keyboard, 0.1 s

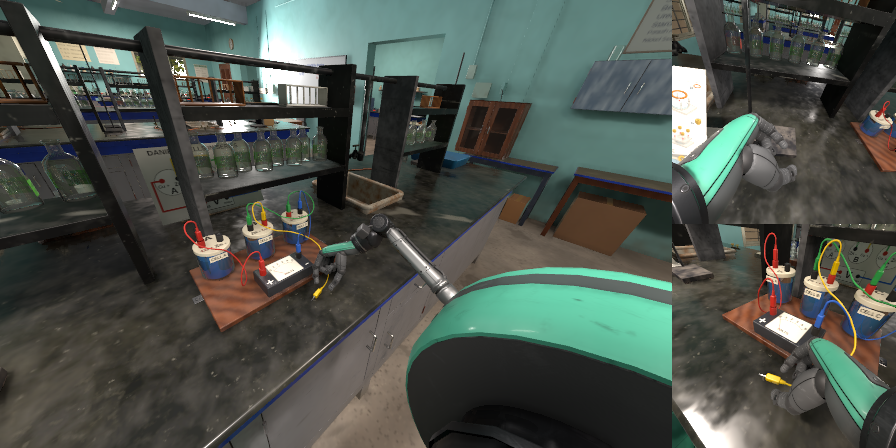R -8 451 451, -25 85 -46, -88 0 48, 16, tips 15 25 125, 15 69 125, 6 44 74, -10 40 66, -21 39 60. L -490 266 -9, 38 71 60, 85 -1 -53, 16, tips 15 -25 124, 15 -69 125, 6 -43 74, -10 -40 66, -21 -39 59. Base. Head -43 27. Camera 488, 3 50 86, 100 -5 0

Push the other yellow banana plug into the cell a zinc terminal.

R> a1 f2 s1
